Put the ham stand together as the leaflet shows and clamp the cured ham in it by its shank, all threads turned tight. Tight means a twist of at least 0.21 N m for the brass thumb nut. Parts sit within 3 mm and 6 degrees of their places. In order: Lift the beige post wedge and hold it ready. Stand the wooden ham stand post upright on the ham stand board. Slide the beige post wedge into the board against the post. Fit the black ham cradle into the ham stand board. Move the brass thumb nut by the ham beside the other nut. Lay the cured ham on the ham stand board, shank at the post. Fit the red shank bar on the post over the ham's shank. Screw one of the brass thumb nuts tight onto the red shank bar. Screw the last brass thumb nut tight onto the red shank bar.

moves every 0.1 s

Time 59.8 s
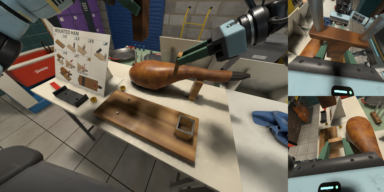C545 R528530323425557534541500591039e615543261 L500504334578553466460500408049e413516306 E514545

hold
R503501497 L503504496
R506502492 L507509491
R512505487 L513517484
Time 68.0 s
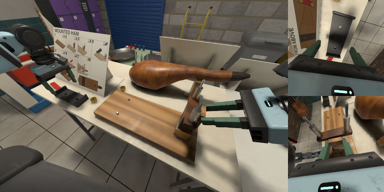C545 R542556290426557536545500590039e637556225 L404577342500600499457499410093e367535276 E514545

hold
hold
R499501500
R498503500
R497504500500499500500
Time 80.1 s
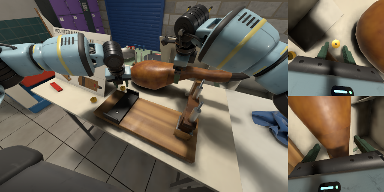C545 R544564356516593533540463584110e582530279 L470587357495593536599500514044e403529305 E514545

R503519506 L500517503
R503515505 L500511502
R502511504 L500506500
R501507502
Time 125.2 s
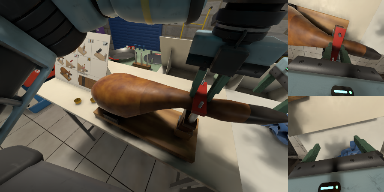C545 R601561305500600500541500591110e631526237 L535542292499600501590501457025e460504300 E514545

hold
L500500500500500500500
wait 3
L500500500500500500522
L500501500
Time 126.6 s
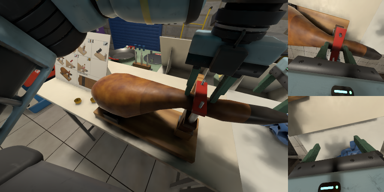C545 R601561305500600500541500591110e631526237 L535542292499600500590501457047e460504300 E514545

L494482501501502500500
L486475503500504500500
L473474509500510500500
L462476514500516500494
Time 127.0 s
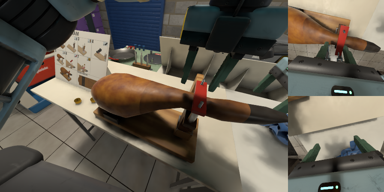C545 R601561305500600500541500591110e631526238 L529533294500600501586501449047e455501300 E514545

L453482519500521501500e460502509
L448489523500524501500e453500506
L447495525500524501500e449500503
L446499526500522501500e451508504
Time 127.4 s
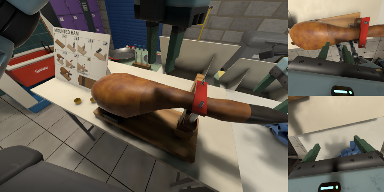C545 R601561305500600500541500591110e631526237 L507527303500600501564501424041e435501302 E514545

L447503526500520501500e451508500
L447506527500519500500e452509497
L447509527500519500500e454515497
L448513526500519501500e456513493
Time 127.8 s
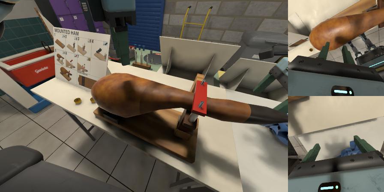C545 R601561305500600500541500591110e631526237 L484530315500600501539501408041e414507302 E514545

L450517525500519501500e459513491
L451520524500519501500e462519492
L452525523500519501500e463521490
L454529522500519501500e464518486
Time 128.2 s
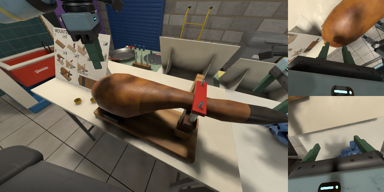C545 R601561305500600500541500591110e631526237 L462539325500600501511501401041e396514298 E514545

L457535520500519501500e467520486
L460539517500520500500e470524487
L465544514500519500500e473525487
L470548511500518500500
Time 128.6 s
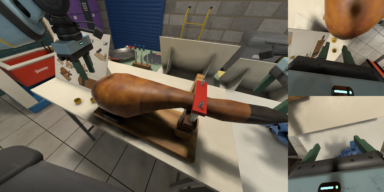C545 R601561305500600500541500591110e631526237 L445556333500600500482500402041e383524292 E514545

L476547507501517501500
L482543504501515501500
L489531502500510500500
L494519501500506500500
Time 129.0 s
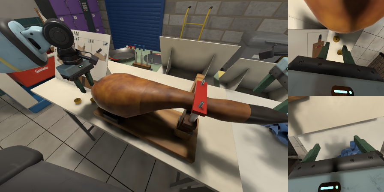C545 R601561305500600500541500591110e631526237 L436574335500600500461500408041e377533288 E514545

L498509500
L500503500
hold
hold
L500504500
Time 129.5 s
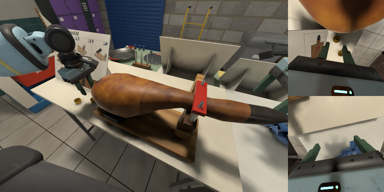C545 R601561305500600500541500591110e631526237 L436576335500600501459501409041e376534287 E514545

L500510500
L499520499
L499527500499500500500
L499527500
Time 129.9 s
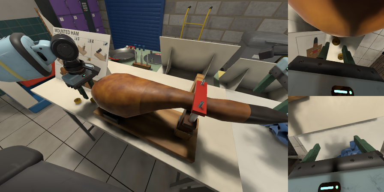C545 R601561305500600500541500591110e631526237 L436582335500600500459500409041e376536287 E514545

L500523500e498503499
L500516500
L500508500
L500503500
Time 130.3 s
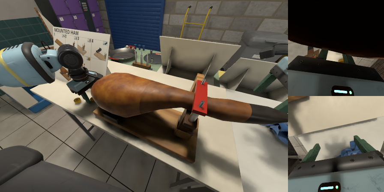C545 R601560305500600500541500591110e631526237 L436590335500600500459500409041e375537287 E514545

hold
L500500500500500500494
hold
L500501500500500500494
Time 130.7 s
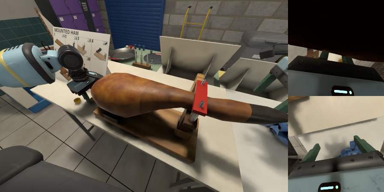C545 R601560305500600500541500591110e631526237 L436591335500600500459500409035e375537287 E514545

hold
L500500500500500500494
hold
L500500500500500500494
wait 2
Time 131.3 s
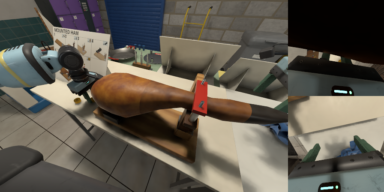C545 R601560305500600500541500591110e631526237 L436591335500600500459500409028e375537287 E514545

L499496500
L498491500
L496483501500499500500
L496475503500497500500
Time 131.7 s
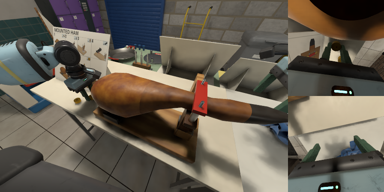C545 R601560305500600500541500591110e631526237 L434586335500600500460500408028e375536286 E514545

L499468508500491500500
L505463513500484500500
L512459517500476500500
L518458519500469500500e523479517
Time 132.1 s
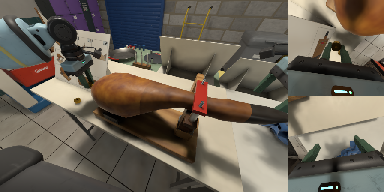C545 R601560305500600500541500591110e631526237 L437569341500600500488500401028e380532290 E514545

L523458518500466500500e529475519
L527459516500465500500
L531463512500464500500
L534465509500463500500
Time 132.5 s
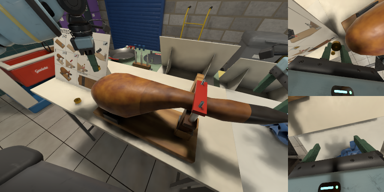C545 R601561305500600500541500591110e631526237 L450552348500600499541499409028e393522298 E514545

L536468505500463500500
L538471501500463500500e534477509
L541474497501463500500e534476506
L543476494501463500500
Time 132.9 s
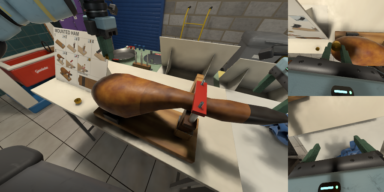C545 R601561305500600500541500591110e631526237 L467540348500600500583500445028e408512302 E514545

L543480490500463500500
L544482488500463500500
L545485484500463500500e534483499
L545487481500462499500e532483497
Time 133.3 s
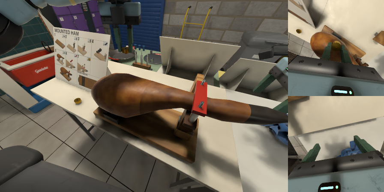C545 R601561305500600500541500591110e631526237 L486533342499600500600501498028e423505303 E514545

L545489479500462499500e531484495
L546492477500463500500
L545494474500464500500
L544496471500463499500
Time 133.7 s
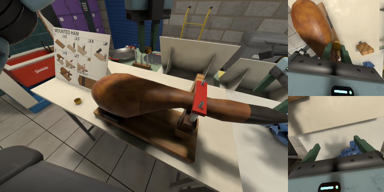C545 R601561305500600500541500591110e631526237 L506530331500600500586501551028e438499301 E514545

L542498469500463499500e528486489
L541500468500465500500
L540500465500469500500
L538502464500474499500
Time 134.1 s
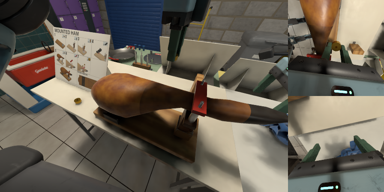C545 R601561305500600500541500591110e631526237 L522530319499600500555500583028e451494296 E514545

L533503465500483499500
L528504467500491500500
L520503476e515495491
L512502485e508496494
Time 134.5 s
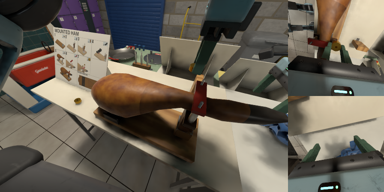C545 R601561305500600500541500591110e631526238 L535531305500600500540500592028e460492292 E514545

L505501493e503498497
hold
hold
hold
L502500499500500500492
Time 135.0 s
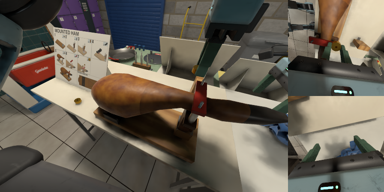C545 R601561305500600500541500591110e631526237 L535532303500600500540500592028e461491291 E514545

L506502498
L509503497499500501500
L511504496
L509504497
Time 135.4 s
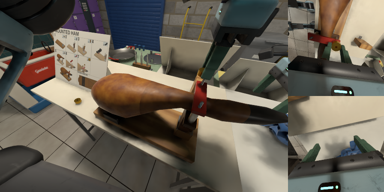C545 R601561305500600500541500591110e631526237 L539533302499600499540501592028e465493290 E514545

L505504498
L502505499
L500507499
L500507500
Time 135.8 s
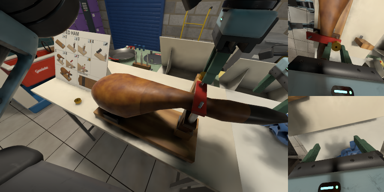C545 R601561305500600500541500591110e631526237 L540536301499600499540501592028e466493291 E514545

L500507500
L500506500
L500504501
hold
L500501500
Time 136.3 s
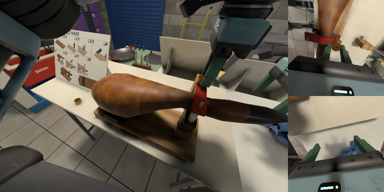C545 R601561305500600500541500591110e631526238 L540538302499600499540501592028e465494292 E514545

hold
hold
L500501500500513500500
L500501500500527500500
L499501499499539500500e500507505
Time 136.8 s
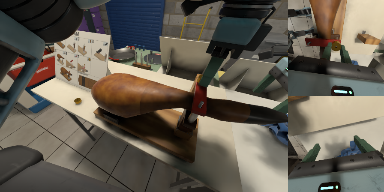C545 R601561305500600500541500591110e631526238 L540538301499600499563501578028e465496293 E514545

L499501499499548500500
L499501499500552500500
L498501499499553500500e499509506
L498501500499552500500
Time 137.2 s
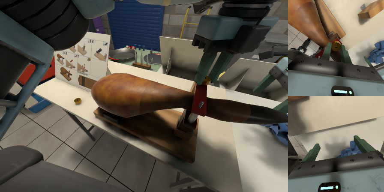C545 R601561305500600500541500591110e631526237 L540537301499600500598501521028e465499295 E514545

L498501500499552500500
L498501500499552500500e501510506
L498501500499552500500
L498501501499552500500
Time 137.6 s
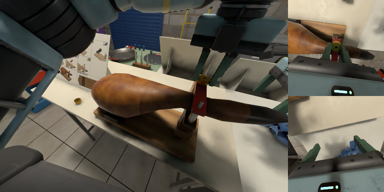C545 R601561305500600500541500591110e631526237 L539538301499600500578500438028e465504298 E514545

L498501501499553500500e501508504
L499502501499552500500
L499502501499552500500
L499502502499552500500e500501501
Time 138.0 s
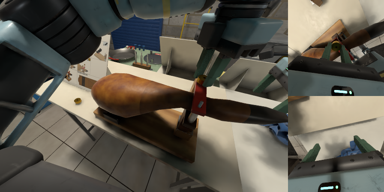C545 R601561305500600500541500591110e631526238 L539537302499600500511500401028e466507300 E514545

L499502502499553500500
L499502502499553500500e501503501
L500502502499552500500e501498499
L501502501499552501500e501498498
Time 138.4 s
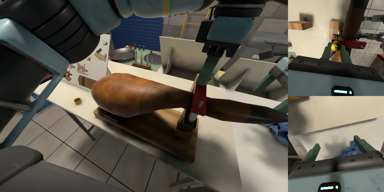C545 R601561305500600500541500591110e631526238 L539538302500600499437499422028e465507299 E514545

L501502501499552500500e502501500
L501502501499552500500e501499499
L501502501499552500500
L501502501500552500500e503502500
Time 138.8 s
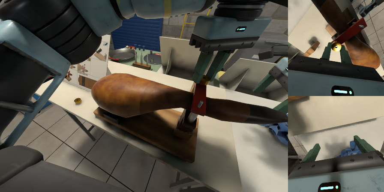C545 R601561305500600500541500591110e631526238 L539538303500600499402499480028e466507299 E514545

L501502500500552500500e502497498
L501502500500553500500
L501502500500552500500e503501500
L501502500499552500500e501496498
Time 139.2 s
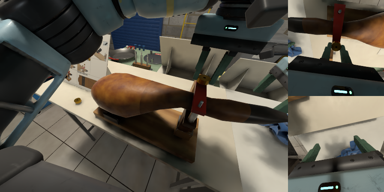C545 R601561305500600500541500591110e631526237 L540537303499600499416500555028e467507299 E514545

L501502499499551500500
L501502499500543500500
L501502499500533500500e502504501
L500502500499519500500
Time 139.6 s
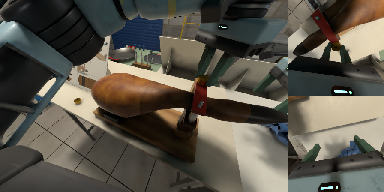C545 R601561305500600500541500591110e631526237 L540537302499600499470500595028e468507299 E514545

hold
hold
hold
L499502500500486501512
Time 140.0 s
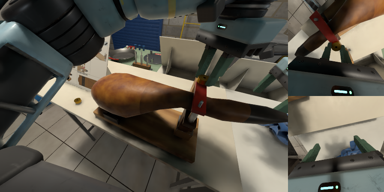C545 R601561305500600500541500591110e631526238 L540537302499600499470500595028e467508299 E514545

L499502500500471501500
L499502500500459500500e496494499
L499499499500451500500
L499499499500447500500e496491497
